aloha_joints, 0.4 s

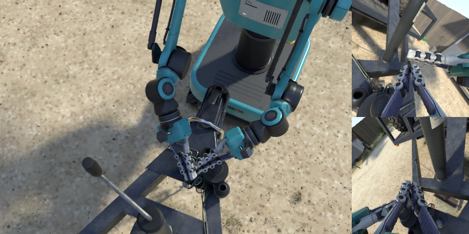R joints -4 65 144 47 53 167, 786 18 693, 56 62 -55, 22 -75 -62, 6. L joints 1 69 162 59 44 165, 751 33 675, 73 -59 -36, -17 -66 73, 5. Torso joints 6. Camera 1089 131 1747, -38 -19 -90, -43 90 -1
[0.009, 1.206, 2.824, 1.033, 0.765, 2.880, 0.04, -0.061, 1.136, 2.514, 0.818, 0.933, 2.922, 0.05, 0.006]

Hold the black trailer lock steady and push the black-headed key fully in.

[0.009, 1.207, 2.824, 1.032, 0.765, 2.881, 0.00, -0.063, 1.136, 2.514, 0.817, 0.932, 2.923, 0.21, 0.006]
